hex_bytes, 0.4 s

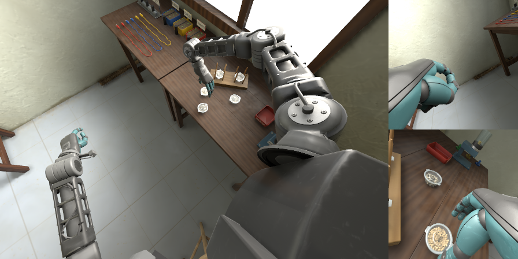R 67 694 543, -1 100 0, 65 1 -76, 75, tips 14 2 125, 21 91 126, 4 92 125, -13 112 120. L -504 641 188, -12 95 30, 62 31 -73, 0, tips 33 -78 95, 29 -110 122, 6 -40 64, -10 -38 59. Base. Camera 767, 0 93 36, 100 0 0

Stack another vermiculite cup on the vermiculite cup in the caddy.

7F98048187F87FA7D037C800800800800800800800800800800800800800800800800800800FFF800800800800800800800800800800800800800800800
